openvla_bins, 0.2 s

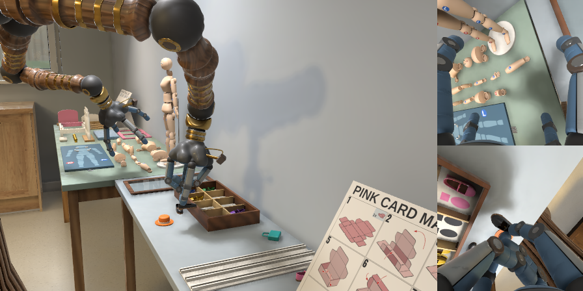R -105 160 1210, -19 98 4, -97 -18 -16, 0, tips 0 35 114, 10 0 178, 0 -8 139, -10 0 179. L -386 -46 1762, 38 66 64, 70 24 -67, 195, tips 0 110 179, 110 0 179, 0 -110 179, -110 0 179. Base. Camera 500, 0 -98 -21

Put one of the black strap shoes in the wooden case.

134 127 137 121 186 119 0 128 128 128 128 128 128 128 128 128 128 128 128 128 128 128 128 128 128 255 128 128 128 128 128 128 128 128 128 128 128 128 128 128 128
